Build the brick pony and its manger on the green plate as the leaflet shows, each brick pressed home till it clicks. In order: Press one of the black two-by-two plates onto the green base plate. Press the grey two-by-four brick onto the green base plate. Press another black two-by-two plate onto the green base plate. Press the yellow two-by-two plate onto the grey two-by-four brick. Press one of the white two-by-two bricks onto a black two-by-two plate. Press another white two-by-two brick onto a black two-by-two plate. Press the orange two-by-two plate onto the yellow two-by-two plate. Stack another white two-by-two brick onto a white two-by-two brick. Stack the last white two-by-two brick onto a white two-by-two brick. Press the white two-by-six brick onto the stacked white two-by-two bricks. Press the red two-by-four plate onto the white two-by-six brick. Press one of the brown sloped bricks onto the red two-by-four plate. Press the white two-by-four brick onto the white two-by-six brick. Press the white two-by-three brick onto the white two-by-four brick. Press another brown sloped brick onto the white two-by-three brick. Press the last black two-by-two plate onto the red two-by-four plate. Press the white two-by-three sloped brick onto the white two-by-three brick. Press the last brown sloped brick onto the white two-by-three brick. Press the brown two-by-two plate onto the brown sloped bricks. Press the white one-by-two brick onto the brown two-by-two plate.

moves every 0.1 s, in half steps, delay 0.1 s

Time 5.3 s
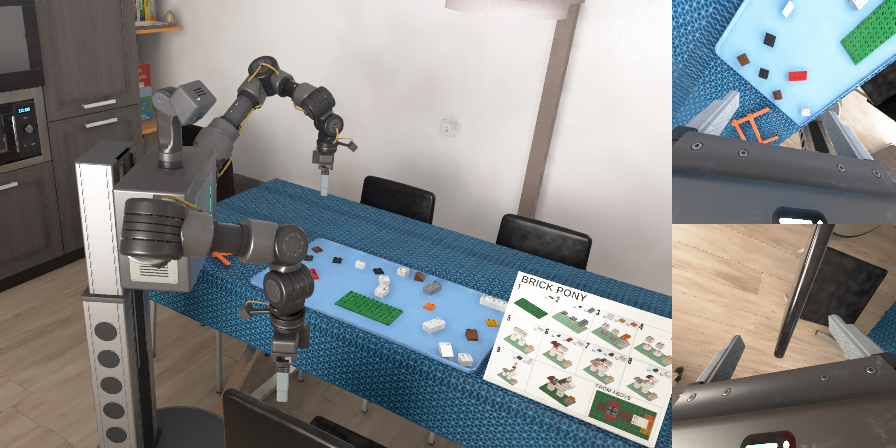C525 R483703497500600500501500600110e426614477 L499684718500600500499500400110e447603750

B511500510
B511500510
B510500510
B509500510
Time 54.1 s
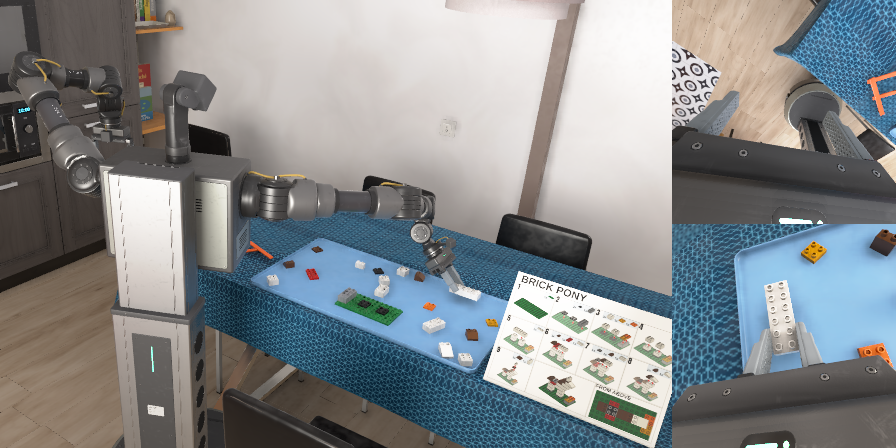C525 R610749678559571461445501417030e556668657 L319685748500600500599500485110e280603700

R422508517e487464547
R422514517e482478550
R432520514e483492544
R453522509e486504533
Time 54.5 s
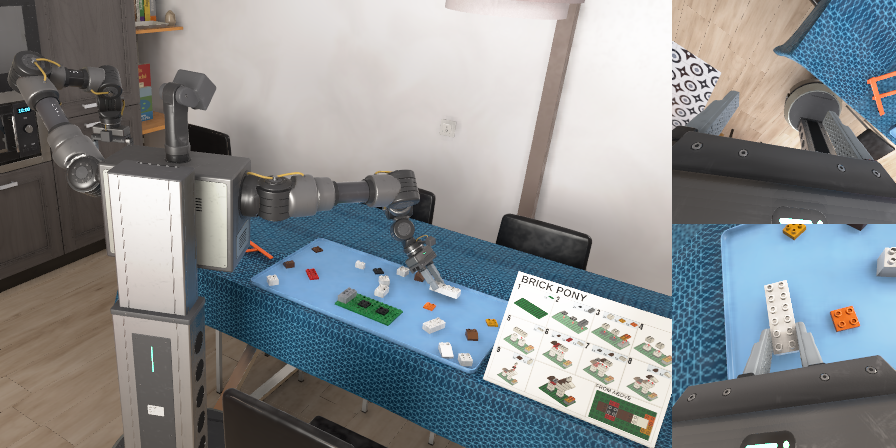C525 R595750682559571461444500417030e553661666 L319685748500600500599500485110e280602700

R477522503e492506519
R494518501500500500512
hold
hold
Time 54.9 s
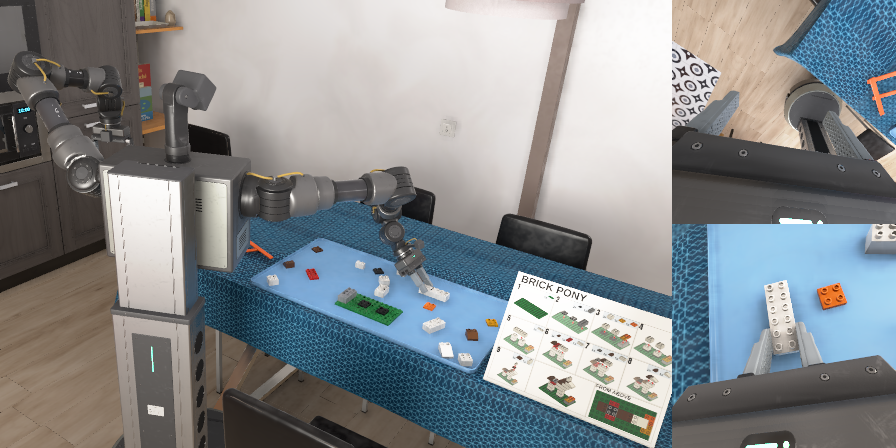C525 R588755683559571460444500417030e551662671 L319684748500600500599500485110e280602700

hold
R498496502
R493490505
R483480512e494482513
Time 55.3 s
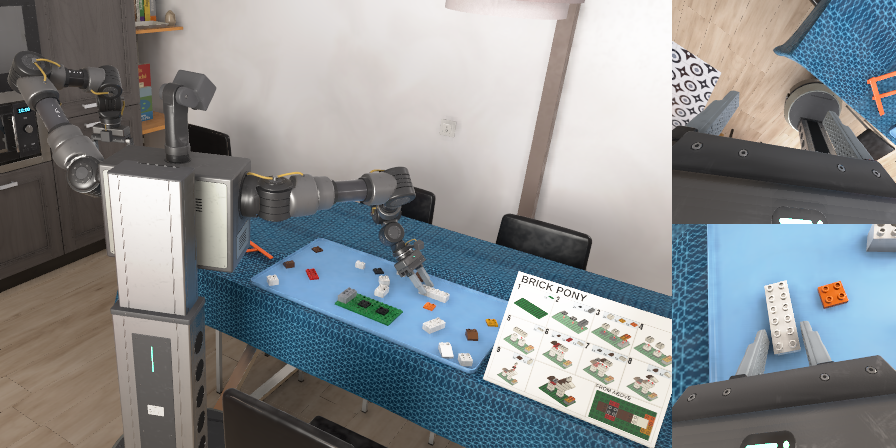C525 R588755683559571460444500417042e551662671 L319684748500600500599500485110e280602700

R469466521e487460527 Le498496500
R474460519505500509500e495448507
R494470503515502524500e523450442
R516484486526502537500e546472380
